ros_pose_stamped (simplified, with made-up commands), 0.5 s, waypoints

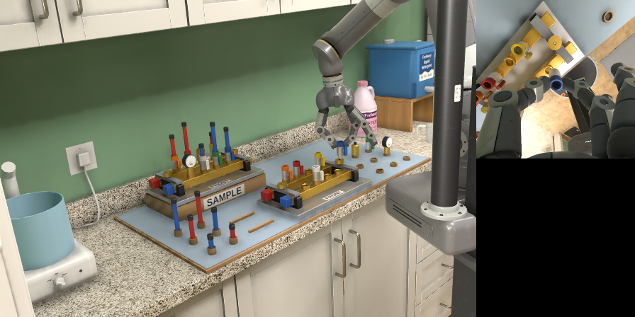R 465 133 1046, -2 -8 -100, -34 -94 9, 14, tips 0 -19 175, 30 95 176, 0 18 177, -30 95 176. Camera -887 789 1502, 92 -23 -31, -27 -96 -9
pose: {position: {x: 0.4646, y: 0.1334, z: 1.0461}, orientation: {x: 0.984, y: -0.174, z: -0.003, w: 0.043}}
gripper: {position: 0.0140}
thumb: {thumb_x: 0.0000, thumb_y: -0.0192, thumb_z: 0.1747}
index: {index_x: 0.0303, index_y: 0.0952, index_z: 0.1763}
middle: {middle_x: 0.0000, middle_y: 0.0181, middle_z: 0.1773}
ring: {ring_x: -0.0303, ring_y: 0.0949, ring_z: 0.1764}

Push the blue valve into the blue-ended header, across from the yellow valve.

pose: {position: {x: 0.4548, y: 0.1470, z: 1.0227}, orientation: {x: 0.984, y: -0.174, z: -0.006, w: 0.041}}
gripper: {position: 0.0007}
thumb: {thumb_x: 0.0000, thumb_y: 0.0094, thumb_z: 0.1600}
index: {index_x: 0.0303, index_y: 0.0949, index_z: 0.1765}
middle: {middle_x: 0.0000, middle_y: -0.0269, middle_z: 0.1504}
ring: {ring_x: -0.0303, ring_y: 0.0957, ring_z: 0.1759}
